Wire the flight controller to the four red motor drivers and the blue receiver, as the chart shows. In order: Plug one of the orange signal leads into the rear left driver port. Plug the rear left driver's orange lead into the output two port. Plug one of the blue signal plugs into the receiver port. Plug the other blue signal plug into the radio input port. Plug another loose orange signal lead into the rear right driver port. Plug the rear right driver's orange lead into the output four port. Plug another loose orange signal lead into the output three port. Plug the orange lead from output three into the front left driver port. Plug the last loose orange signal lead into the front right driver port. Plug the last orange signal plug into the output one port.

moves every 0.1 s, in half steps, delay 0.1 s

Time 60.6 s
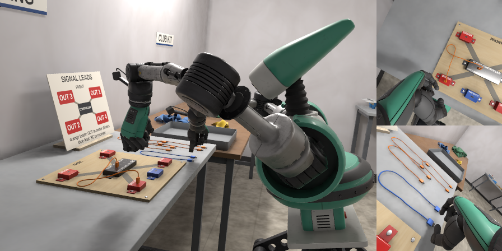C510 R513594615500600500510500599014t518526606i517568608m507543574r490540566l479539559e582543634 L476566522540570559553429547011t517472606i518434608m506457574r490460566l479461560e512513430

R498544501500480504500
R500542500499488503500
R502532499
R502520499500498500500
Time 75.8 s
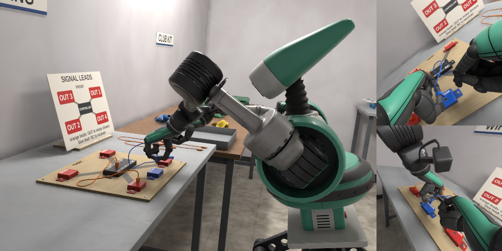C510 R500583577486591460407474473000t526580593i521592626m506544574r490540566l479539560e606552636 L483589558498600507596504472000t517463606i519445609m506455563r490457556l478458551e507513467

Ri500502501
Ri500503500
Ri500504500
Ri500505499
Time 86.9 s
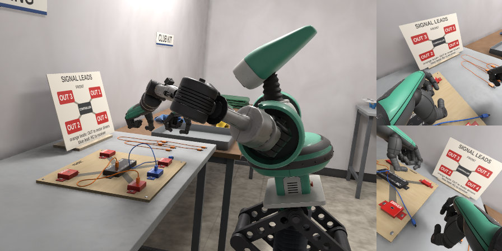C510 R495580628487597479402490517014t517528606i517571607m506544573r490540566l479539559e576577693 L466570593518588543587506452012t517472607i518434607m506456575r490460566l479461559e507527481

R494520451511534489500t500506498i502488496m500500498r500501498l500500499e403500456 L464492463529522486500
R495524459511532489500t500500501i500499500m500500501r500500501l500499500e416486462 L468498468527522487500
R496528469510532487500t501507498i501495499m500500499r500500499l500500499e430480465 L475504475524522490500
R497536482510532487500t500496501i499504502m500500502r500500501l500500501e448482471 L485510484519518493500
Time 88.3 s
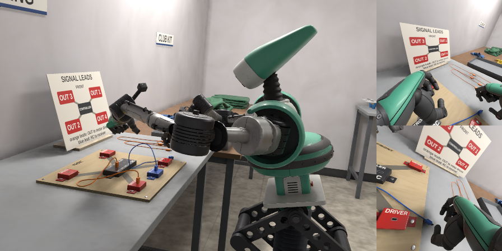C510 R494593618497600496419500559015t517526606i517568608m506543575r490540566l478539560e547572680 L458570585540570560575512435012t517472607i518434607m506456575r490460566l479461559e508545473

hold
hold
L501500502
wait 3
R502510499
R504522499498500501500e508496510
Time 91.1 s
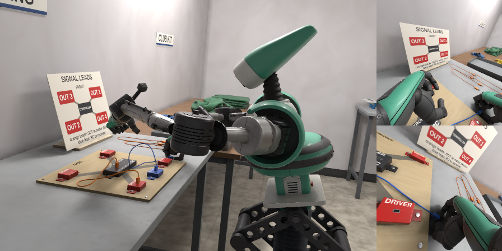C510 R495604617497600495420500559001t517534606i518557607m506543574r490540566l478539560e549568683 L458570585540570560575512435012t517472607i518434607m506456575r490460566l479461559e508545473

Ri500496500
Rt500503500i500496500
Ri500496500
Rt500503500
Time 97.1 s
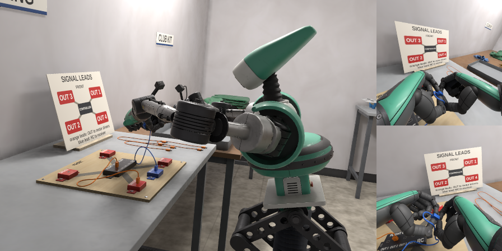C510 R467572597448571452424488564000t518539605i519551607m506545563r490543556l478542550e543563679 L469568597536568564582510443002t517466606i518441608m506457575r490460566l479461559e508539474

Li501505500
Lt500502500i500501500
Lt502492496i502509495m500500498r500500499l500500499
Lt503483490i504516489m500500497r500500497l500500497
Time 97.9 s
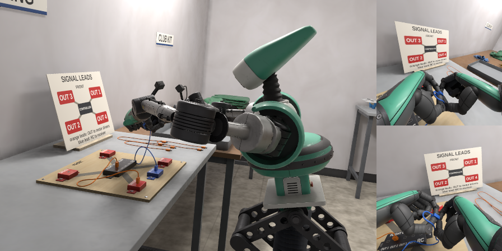C510 R467572597448571452424488564000t518538606i519551607m506545563r490543556l478542550e543563679 L469568597536568564582510443000t518464606i519445608m506456571r490460563l479461556e508539474

Lt503477485m500500497r500500497l500500498
Rt500500502i500502501m500500502r500499502l500499501 Li505523482m500500497l500500498
R500498500t497486507i497518506m500499507r500499503l501498505 Lt503477484m500500497r500499497l500500498
Rt498476507i496529507r500498508l501498508
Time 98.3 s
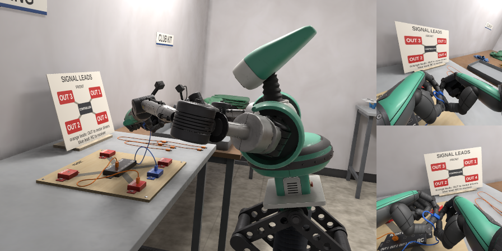C510 R467572597448571452425488564000t518538606i519552607m506545563r490543556l478542551e543563679 L469568597536568564582510443000t517463606i519445609m506456567r490460559l479460554e508539474

Rt496476505i496527505m500500509r500499505 Li505524481m500500497l500499498
Rt499485501m500500506l500499504 Lm500499498r499499498
Rr500500502l500500502
hold
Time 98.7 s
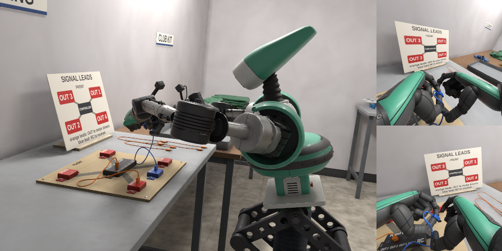C510 R467572597448571452425488564034t514513613i515581614m506544573r490541563l479539558e543563679 L469568597536568564582510443000t516463606i519445610m506456564r490459557l479459552e508539474

Rt500499500r500500502 Lm500499499r500498499l500499500
Rt500499500
R501500502r500499501
R507498508r500499501
R515498516
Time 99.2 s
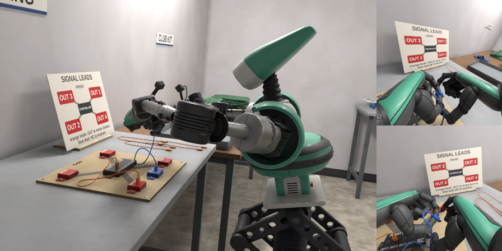C510 R467572597448571452424488564037t515511613i515583614m506543574r490541565l478540560e543563679 L469568597536568564582510443000t516463606i519445610m506455563r490457556l478458551e508539474

R526496528
R531496535503498501500 L502498499498500501500
R527500530504490500500 L498502494494498502500
R517504517509482501500 L491506488489494504500
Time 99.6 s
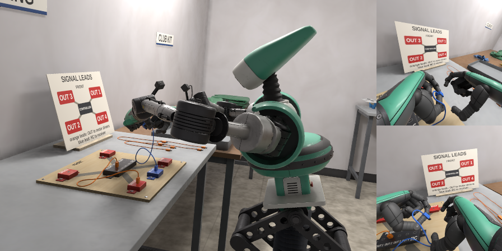C510 R472571603448571452424487563037t515511613i515583614m506543574r490540566l478540560e549562684 L469568596536569563582510443000t516463606i519445610m506455563r490457556l478458551e508539474

R506508504513474501500 L483512479481492505500
R497510493518468502500 L476516473475488508500
R493512488518466502500 L472520468469486510500
R493510488518466502500 L471520464468486511500
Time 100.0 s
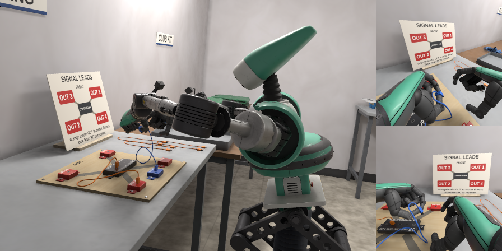C510 R473574603459576450412479542037t515511613i515583614m506543574r490540566l478540560e556561689 L464573590526581553586505449000t516463606i519445610m506455563r490457556l478458551e509534475

R496510489517466500500 L469520465466486511500e503466512
R495512487518468502500 L470522467466484511500e499464520
R495510487516468502500 L476526471466484511500e498466522
R495512487516466502500 L480534478466486511500
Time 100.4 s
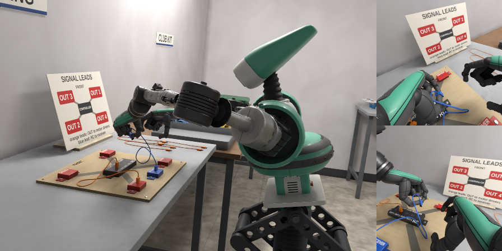C510 R473576600469582452405475519037t515511613i515583614m506543574r490540566l478540560e557560689 L458577583516592536590501457000t516463606i519445610m506455563r490457556l478458551e509529477

R494512490518466502500 L487538488468486512500
R494512491518466502500 L494540496472486511500
R498512494516468502500 L500534500478490509500
R499514496515470500500 L503522501485494506500
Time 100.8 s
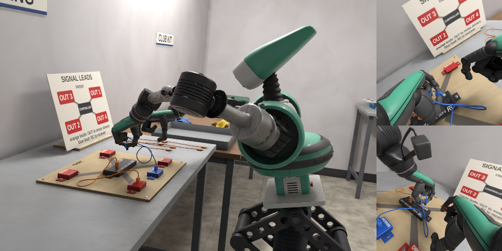C510 R472579598479587456404473492037t515511613i515583614m506543574r490540566l478540560e556558689 L455586580506599516594500466000t516463606i519445610m506455563r490457556l478458551e507524484

R499512498513478501500 L503510501
R499506498509486501500
R500502500504492500500
R500500500
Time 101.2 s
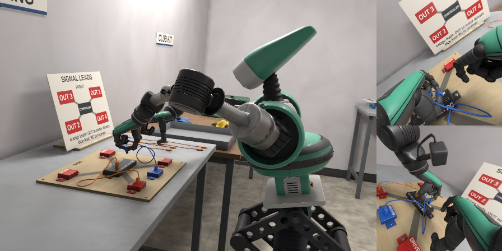C510 R472581598485591461407474476037t515511613i515583614m506543574r490540566l478540560e555557689 L455588580504599512595500468000t516463606i519445610m506455563r490457556l478458551e506523487

L500500500498500501500
hold
hold
Rt503502503i506493504
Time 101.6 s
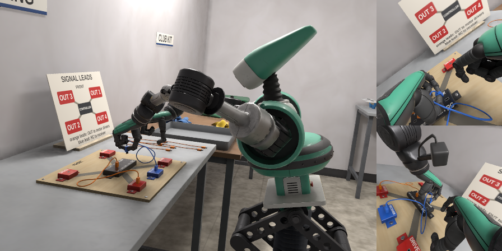C510 R472581598485591461407474475037t515511613i515583614m506543574r490540566l478540560e555557689 L455588580503599511595500468000t516463606i519445610m506455563r490457556l478458551e506522487

Rt506520502
Rt505531500i504493504
Rt504532498i501494503
Rt503532493i500497503
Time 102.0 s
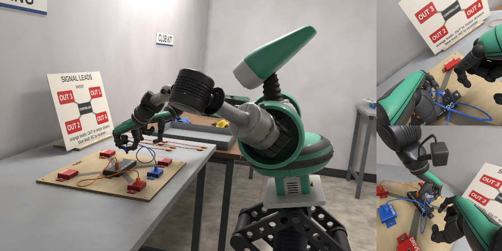C510 R472581598485591461407474475012t520533615i520575619m506543574r490540566l478540560e555557689 L455588580503599511595500468000t516463606i519445610m506455563r490457556l478458551e506522487

Rt504531489i500500503
Rt503530485i500503502
Rt503524483i500505502
Rt503517483i500505502
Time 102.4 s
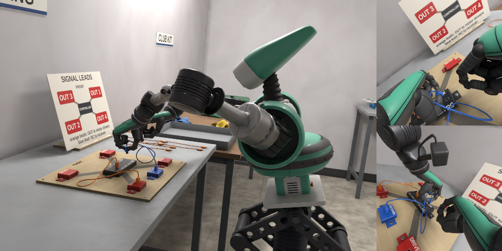C510 R472581598485591461407474475000t524570603i520575623m506544574r490540566l478540560e555557689 L455588580503599511595500468000t516463606i519445610m506455563r490457556l478458551e506522487

Rt502511486i500504502
Ri500503502
Ri500503502l500499500
R501500497i500503501 L502500499500498500500
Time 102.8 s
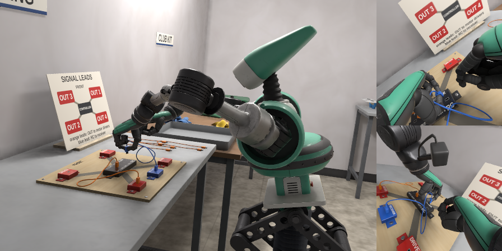C510 R472581598485591461407474475000t525579594i520587625m506544574r490540566l479539560e555557689 L455588580503599511595500468000t516463606i519445610m506455563r490457556l478458551e506522487

R499504492i500503501 L502502499503494501500
R499510486i500503501 L503508501504488505500
R495516476i500502501 L504514500504480509500
R494520468i500503501e479504485 L507516502504476511500e499492513
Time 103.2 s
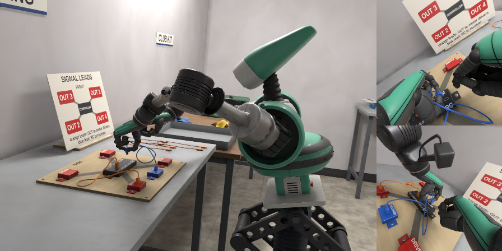C510 R471583596485591461407474475000t526580593i520594626m506544574r490540566l479539560e554558688 L455589580500599513597503474000t516463606i519445610m506455563r490457556l478458551e505523487

R494520468i500503500 L505516502506480510500
R495520472i501504500 L503516501505486507500
R497522475i501505499 L503518501
R497520482i501505499 L503516501
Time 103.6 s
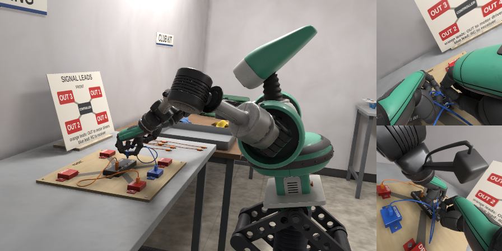C510 R470588589485591461407474475000t526580592i521602625m506544574r490540566l478539560e549559684 L456593580492598516599510487000t516463606i519445610m506455563r490457556l478458551e504522489

R497516488i500502499 L503512501
R500514494i500501500 L503508501
R500516496 L503506501
R503520497 L503508501500500500500
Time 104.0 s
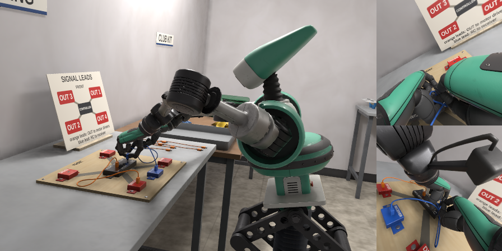C510 R470591587485591461407474475000t526581592i521607624m506544574r490540566l478539560e547561683 L456595581492598516599510487000t516463606i519445610m506455563r490457556l478458551e504523490

R504522499
R504524499499500498500i499496502
R502528499i498490503
R504530499
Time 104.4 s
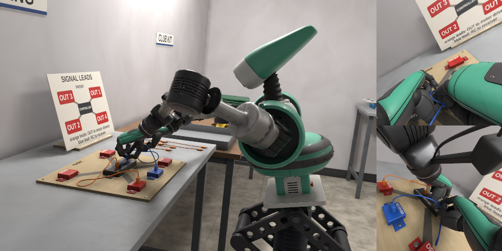C510 R470594587484590460407472475000t526582590i522612622m506544574r490540566l478539560e548564683 L456596580492598516599510488000t516463606i519445610m506455563r490457556l478458551e504523490

R504530499i498487504
R503528497 Lt505476483i506525480
R503528497
hold
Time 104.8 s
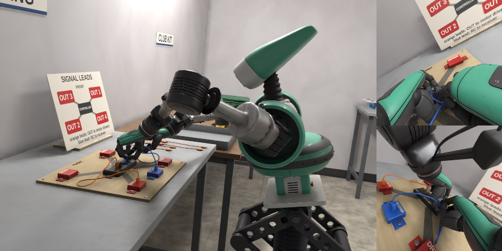C510 R470595587481589459408469476000t526582590i522611622m506544574r490540566l478539560e549565683 L456596581492598516599510488000t516462607i519445610m506455563r490457556l478458551e503524490

hold
L497500499500500500500
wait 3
R503528497 Li506525480
R503530497 Lt504481487i505520484m500501502r500501501l500500501
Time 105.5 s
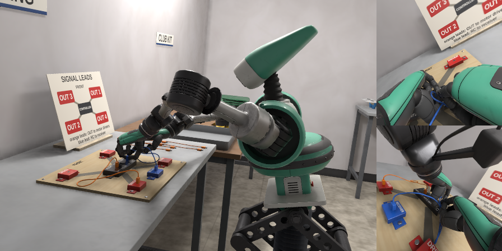C510 R470596587480589458408469476000t526582590i522611622m506544574r490540566l478539560e549566683 L456596581492598516599510488000t516462607i518445610m506455563r490457556l478458551e503524490

Lt503494495i502506493m500502506r500502505
Lt501507500i499493497m500500508r500501506l501502504
R503520497 Lt502510501i499489497m500500510r500502508l501502507
R503510497 Lt501512502i498489499m500500508
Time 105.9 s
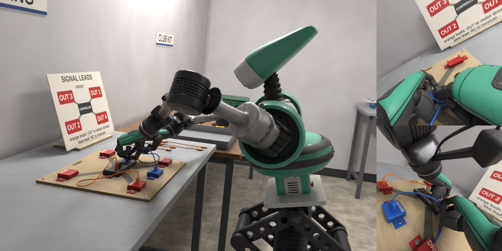C510 R470596587480589458408468476000t526582590i522612621m506544574r490540566l478539560e549566683 L456597580492598516599510488000t517463606i519443608m506456568r490458560l478459553e503524490

R502496499 L499492498t500506500i499494500m500500505l500501504
R503480501 L502482495t500501499i500499501m500500503r500500502
R505468507 L505468485m499500500r500500501
R505458513i499492502 L503460475m500500499
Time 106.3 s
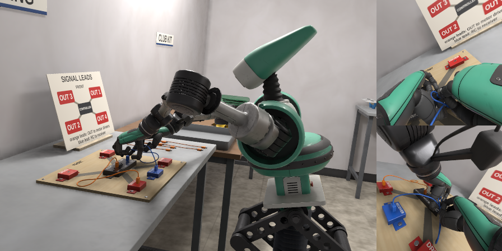C510 R470594587483590460407472476000t526580592i521605624m506544574r490540566l478539560e548564683 L456595580492598516599510488013t518473607i517433607m506456576r490460565l478461559e504523489

R507456529 L501462470i500501500m500500498
R508464536 L501474476
R504482522 L500490489
L499498498
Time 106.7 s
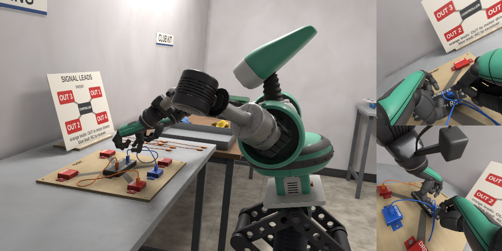C510 R472585592485591460407474475000t526579593i520602625m506544574r490540566l478539560e551559686 L456587575492598516599510488012t518472606i518434608m506456575r490460566l478461559e508522483

hold
R500500500
R501500497
R500502494
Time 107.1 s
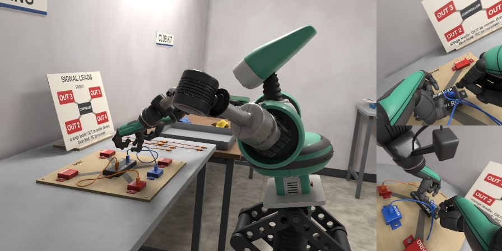C510 R472585593485591460407474475000t526579593i520602625m506544574r490540566l478539560e552559686 L456587574492598516599510488012t518472606i518434608m506456574r490460566l478461559e508522482

R501498502
R500490522 L500500500
R501484530
R502484527 L501498497
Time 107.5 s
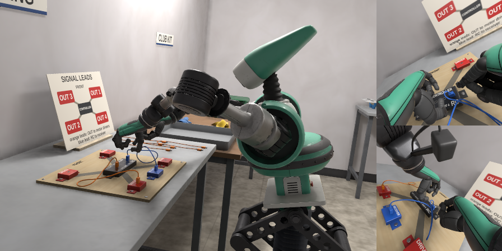C510 R472584594485591460407474475000t526579593i520602625m506544574r490540566l478539560e553558687 L456587574492598516599510488012t518472606i518434608m506456574r490460566l478461559e508522483

R502490516 L500498496
R500496506 L498500494
L499500496
hold
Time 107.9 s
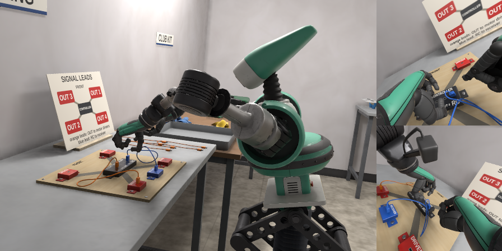C510 R472582598485591460407474475000t526579593i520602625m506544574r490540566l478539560e555558689 L456587574492598516599510488012t518472606i518434608m506456574r490460566l478461559e508523482

hold
R502500506502506499500t498487506i495497500 L503494501502496495500
R504500511501512497500t493456513i495491500 L503486501503492490500
R508500520500522494500t492451512i496490499 L501476502505486485500
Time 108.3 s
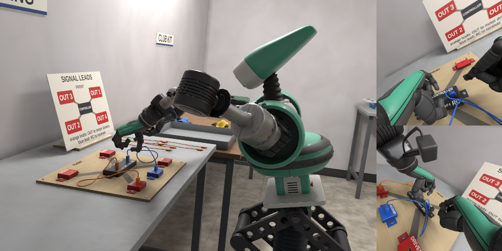C510 R472582598485591461406474477000t525577594i519600626m506544574r490540566l478539560e555557689 L456586574493598517599509489012t518472606i518434608m506456574r490460566l478461559e509523482

R511500528502530493500 L503468503507480480500
R513500533502534493500i500493490 L506466504509476475500
R513500533501536491500i501489483 L509464507511476472500
R513500533502538488500i501489484 L512468508509474473500
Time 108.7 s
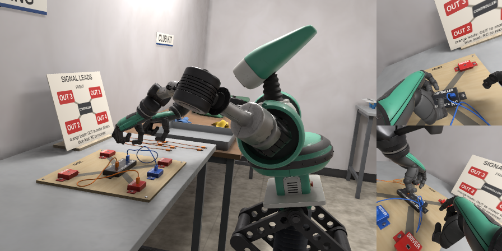C510 R474582604482592465402479496022t518529606i515588623m506544574r490540566l478539560e558557690 L457580574504598522600495503012t518472606i518434608m506456574r490460566l478461559e508521483

R513500533503538490500i501490491 L514470509509474473500
R513502533503538490500i501490497 L520474513509476473500e498486518
R513502533503538490500t500499501i501495500 L523476515511476472500e498486518
R513500533503538490500t500503499i500496498m500500499r500500499l501501499 L523476515511474472500
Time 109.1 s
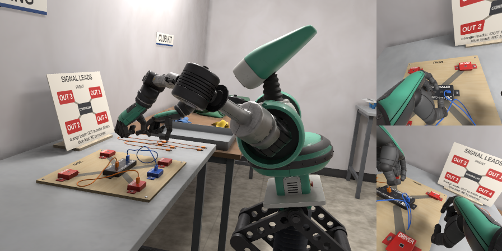C510 R477583612479593471404486523016t517527606i517573608m506544574r490540566l478539560e558555690 L461574577519593530595474520012t518472606i518434608m506456574r490460566l478461559e508518487

R513500533501536491500t500497500i500498500m499500500r500500501l501500500 L523476515509474473500
R513502533501536491500t500498500i500498500 L525478514508476471500
R513500533503538490500t501507497i502490497m500500498r500500499l500500499 L526478516508476471500
R512500532503538490500t500501500i500499500m501500500r499500500l500501500 L525478514511476472500
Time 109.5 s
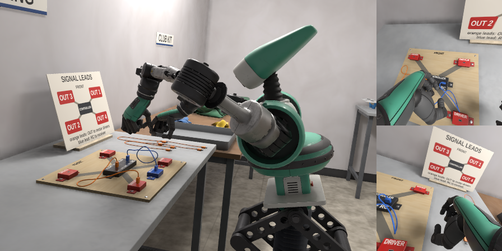C510 R480583619478595477413492549015t517526606i517569607m506543574r490540566l479539560e557554690 L467569580531586542582454534012t518472606i518434608m506456574r490460566l478461559e507517490

R513500533503538490500t500504499i500496499m501500500r500500499 L522480513511474472500
R513500533503538490500t500497502i499503502m500500502r500500501l500500501 L520488512509476473500
R511500534502538488500e486486493 L516496509508478476500
R511502534502536488500 L510504505506484483500
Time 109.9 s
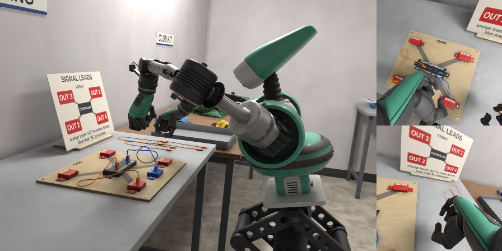C510 R483583627479597484430496571009t517530605i518565606m507543574r490540566l479539559e554553688 L472565584538575554563436544012t518472606i518434608m506456574r490460566l478461559e506517491

R511500534503536490500e488484492 L503506501504490488500
R511500534503538490500e494468496 L500504500
R511500534501538491500e495458493 L500502500501498497500
R513500533501538491500e497458493 Le504494499
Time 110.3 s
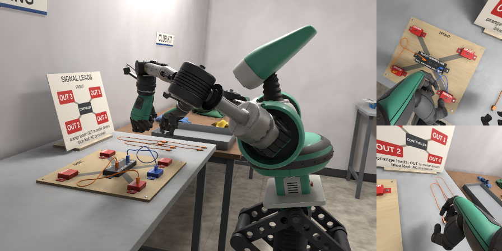C510 R485584634483598490452500588012t518528607i517567607m506543575r490540566l479539560e552548687 L473565585540570559553429547012t518472606i518434608m506456574r490460566l478461559e505519491

R513502533503538490500e497460493
R511500534503536490500e499458492
R512502536503536490500e502460493
R511502534503538490500e498464490
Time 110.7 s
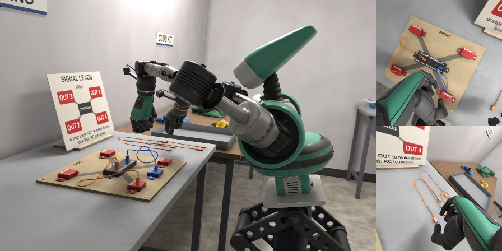C510 R488584642488599495478502598012t518528607i517567607m506543575r490540566l479539560e552539685 L473565585540569560552429547012t518472606i518434608m506456574r490460566l478461559e506518491

R509506529501538491500e494462485
R506514521501538491500e487464479 Le501496502
R503522514503538490500e482470475
R500530506503536490500e473478470
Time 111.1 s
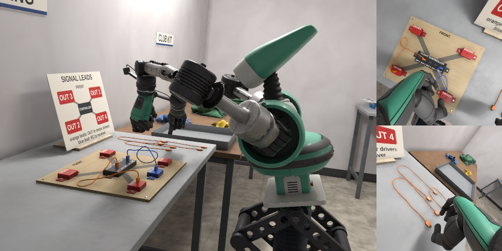C510 R490586648494600499506502600012t518528607i517567607m506543575r490540566l479539560e551531682 L473565585540569560552429547012t518472606i518434608m506456574r490460566l478461559e506517491

R498530501501532491500e474486472
R499524498500524494500e480488478
R502516499500516496500e486498486
R500504500e494492491
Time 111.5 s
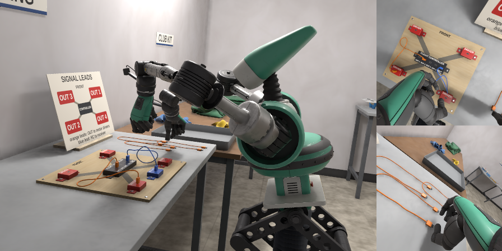C510 R490592649500600500529500596012t518528607i517567607m506543575r490540566l479539560e546528677 L473566585541569560552429547012t518472606i518434608m506456574r490460566l478461559e506518491

R503504501500502500500e496498495
R500498500
R500500500500500500500
hold
